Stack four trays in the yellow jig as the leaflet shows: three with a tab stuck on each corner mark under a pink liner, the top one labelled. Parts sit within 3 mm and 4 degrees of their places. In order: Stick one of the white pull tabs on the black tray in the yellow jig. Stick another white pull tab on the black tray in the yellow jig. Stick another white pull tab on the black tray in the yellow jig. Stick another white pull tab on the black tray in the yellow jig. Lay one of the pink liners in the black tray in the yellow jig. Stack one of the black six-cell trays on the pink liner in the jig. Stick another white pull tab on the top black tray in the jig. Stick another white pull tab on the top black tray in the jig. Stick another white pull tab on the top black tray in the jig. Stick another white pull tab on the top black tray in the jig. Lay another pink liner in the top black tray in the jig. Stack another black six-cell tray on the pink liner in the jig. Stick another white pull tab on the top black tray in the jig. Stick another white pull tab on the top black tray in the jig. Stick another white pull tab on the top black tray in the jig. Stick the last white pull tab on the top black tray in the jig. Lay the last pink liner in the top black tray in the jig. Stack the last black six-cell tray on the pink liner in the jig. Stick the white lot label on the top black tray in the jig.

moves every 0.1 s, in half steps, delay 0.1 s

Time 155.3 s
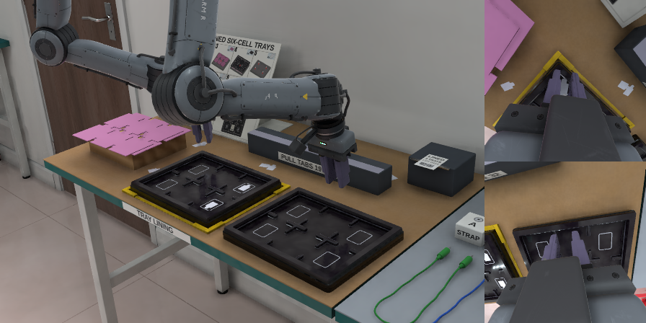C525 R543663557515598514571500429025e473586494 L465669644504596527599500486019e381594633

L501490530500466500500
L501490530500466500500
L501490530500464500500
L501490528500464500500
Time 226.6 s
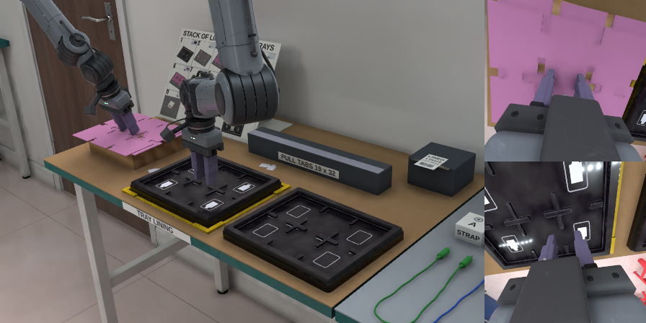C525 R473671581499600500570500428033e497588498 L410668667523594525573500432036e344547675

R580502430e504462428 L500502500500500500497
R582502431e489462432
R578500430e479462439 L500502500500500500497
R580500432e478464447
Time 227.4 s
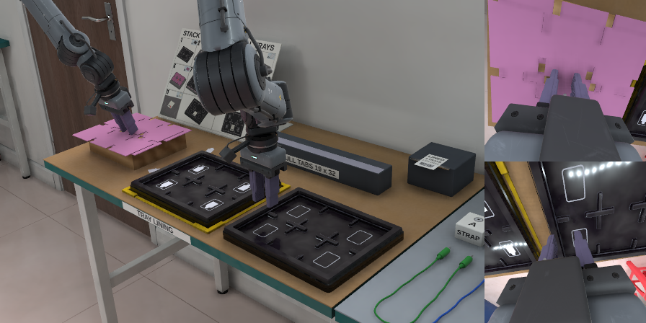C525 R508671550500600500569500428033e492573475 L410668667523594525573500432026e344547675

R580500430e521474476
R580500430
R580500430
R580500432
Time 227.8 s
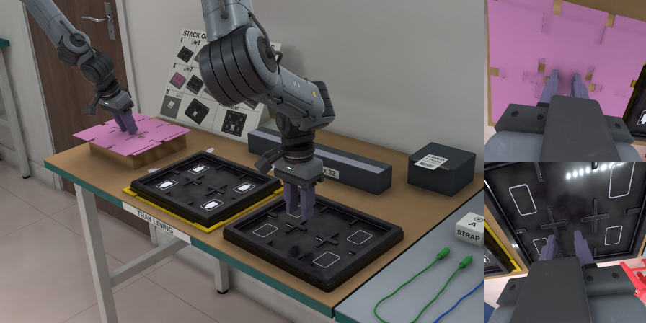C525 R525671535500600500569500428033e497566470 L410668667523594525573500432026e344547675

R580500432
R580502432
R576504436
R569506441
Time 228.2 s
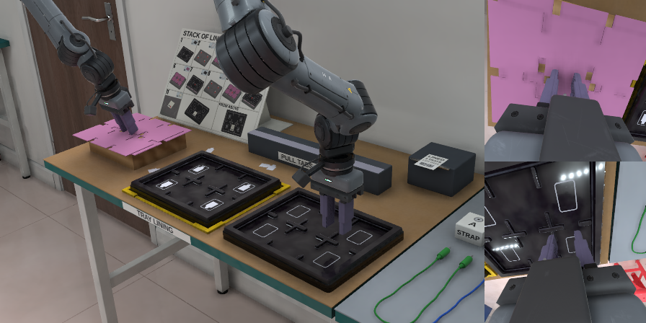C525 R542671519500600500569500428033e504561467 L410668667523594525573500432026e344547675

R553512456500502500500
R536516470
R518512486
hold
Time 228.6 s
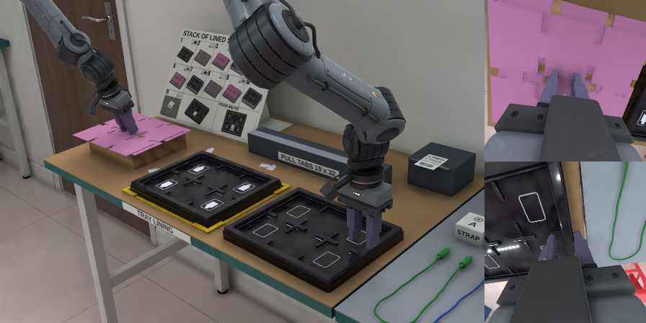C525 R551674512500600501569500427033e508561467 L410668667523594525573500432026e344547675

hold
hold
L500496500
L500492500
L498486500
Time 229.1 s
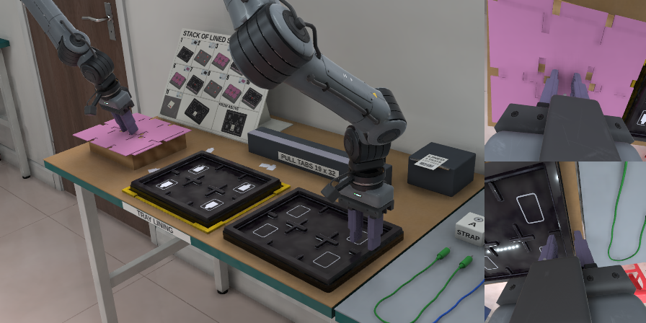C525 R550674512500600500569500427033e507561467 L410668667523594525573500432026e344546675

L502484496
R500500498 L520482480
L541484458
L555490440500502500500
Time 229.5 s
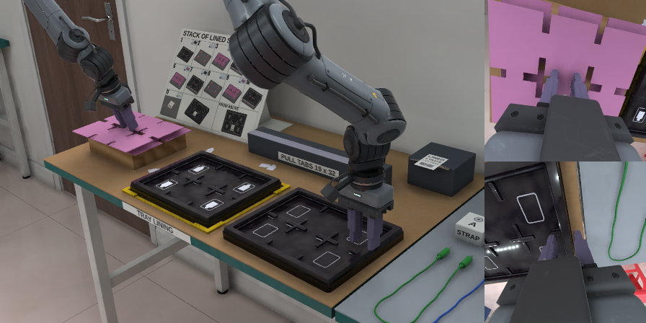C525 R550674512500600500569500427033e507560467 L413664664523594525573500432026e344548674

L564494429
L569496425
L571500423e538576464
L571500421500502498500e549578461
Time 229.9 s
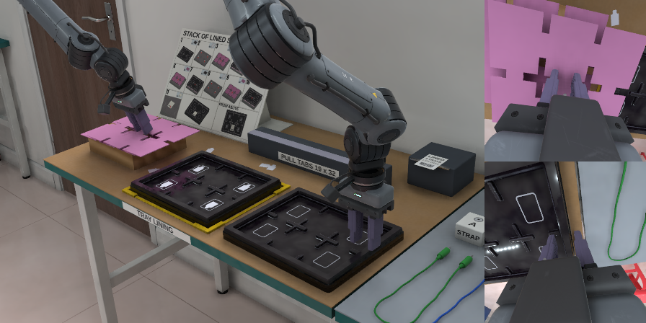C525 R550674512500600500569500427033e507560467 L426663648523594525573500431026e350563667

L573500424e557578458
L571502423e567578457
L573500424500502500500e581574459
L573500424e593568460
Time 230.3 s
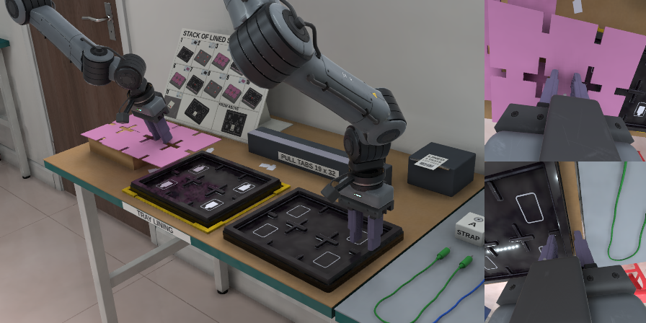C525 R550674512500600500569500427033e507560467 L442663630524594524572499431026e364579658

L571500425
L564508433
L557518438502502500500
L553536441
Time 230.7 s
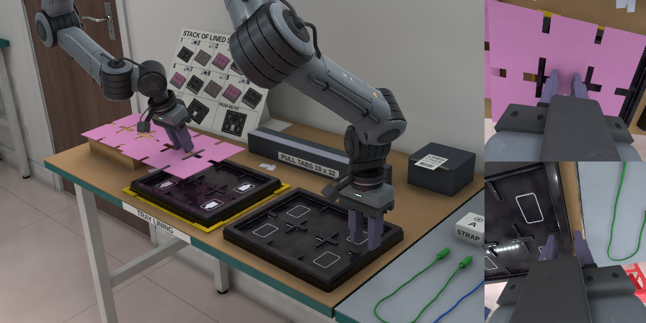C525 R551674512500600500569500427033e507560467 L457664614524594524571500430026e383590648

L553548443
L539542454
L526528469
L511514487
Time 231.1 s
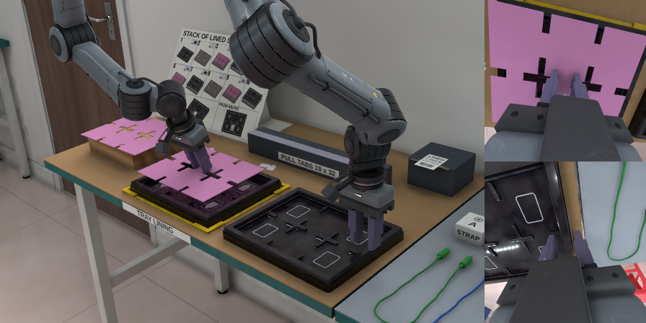C525 R551674512500600500569500427033e507560467 L467673603524594525571500430026e390595635

L504504496
L500500500
hold
L500502500
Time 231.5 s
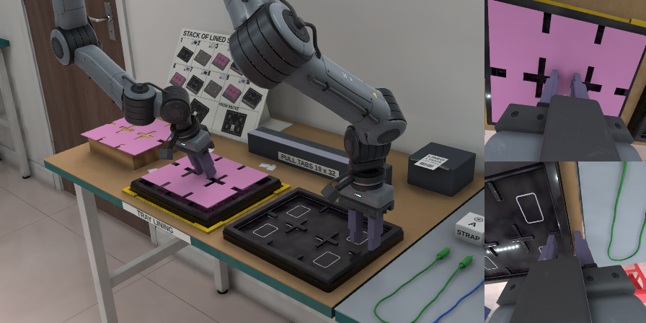C525 R551674512500600500569500427033e507560467 L468674602524594525571500430026e390595635

L500512500
L500520500498500502500
L498520500
L498516500
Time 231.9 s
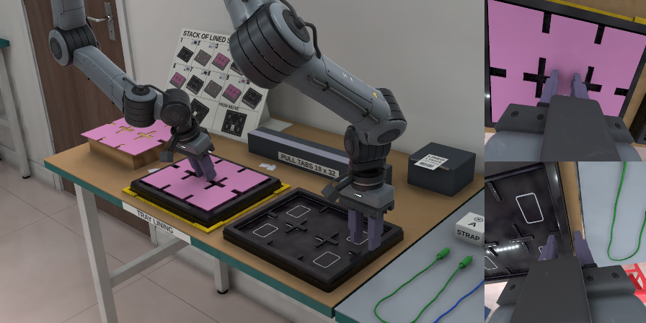C525 R550674512500600500569500427033e507560467 L468677602524594524571500429026e389595633

L500510500
L500504500500500498507
L500502500
hold
